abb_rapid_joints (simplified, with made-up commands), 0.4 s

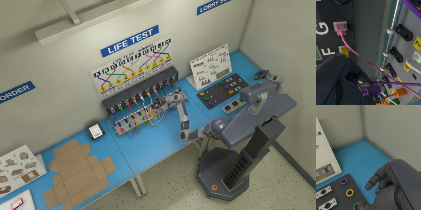R joints 81 23 -17 104 46 -87 15, 395 -503 177, 49 41 -77, 64 -77 0, 12, tips 15 28 124, 15 66 125, 6 44 74, -10 40 67, -21 39 60. L joints 31 44 -49 73 -21 -75 1, 630 378 139, 0 78 -62, -100 0 0, 4, tips 16 -33 124, 16 -60 126, 6 -45 62, -10 -43 56, -22 -42 51. Torso joints 601. Base. Camera -358 858 1855, 48 -25 -84, -52 -85 -5
T_ROB_R: MoveAbsJ [80.6,22.8,-17.3,103.9,45.6,-86.7,15.5], v10, fine, tool0;
T_ROB_R: g_MoveTo 12.3;
T_ROB_R: Set_thumb [15.2,27.5,124.3];
T_ROB_R: Set_index [15.1,65.9,125.1];
T_ROB_R: Set_middle [6.2,43.6,73.7];
T_ROB_R: Set_ring [-9.7,39.8,66.5];
T_ROB_R: Set_little [-21.5,38.8,59.7];
T_ROB_L: MoveAbsJ [30.7,43.9,-49.5,73.4,-21.3,-74.8,0.6], v10, fine, tool0;
T_ROB_L: g_MoveTo 3.8;
T_ROB_L: Set_thumb [15.8,-33.5,124.3];
T_ROB_L: Set_index [15.8,-59.8,125.6];
T_ROB_L: Set_middle [6.4,-44.7,62.4];
T_ROB_L: Set_ring [-10.0,-43.0,56.2];
T_ROB_L: Set_little [-21.9,-41.9,50.7];
Set_torso [601.2];
Set_base [0.0,0.0,0.0];

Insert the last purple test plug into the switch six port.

T_ROB_R: Set_thumb [15.1,27.6,124.4];
T_ROB_R: Set_index [14.6,65.8,125.3];
T_ROB_R: Set_middle [5.9,43.1,73.4];
T_ROB_R: Set_little [-20.9,39.0,59.1];
T_ROB_L: MoveAbsJ [30.4,41.9,-50.1,70.7,-23.4,-71.7,3.4], v80, fine, tool0;
T_ROB_L: g_MoveTo 0.0;
T_ROB_L: Set_thumb [17.1,-50.1,119.0];
T_ROB_L: Set_index [18.6,-42.5,119.4];
T_ROB_L: Set_middle [6.4,-44.8,62.5];
T_ROB_L: Set_ring [-10.1,-43.2,56.1];
T_ROB_L: Set_little [-21.5,-41.9,50.6];
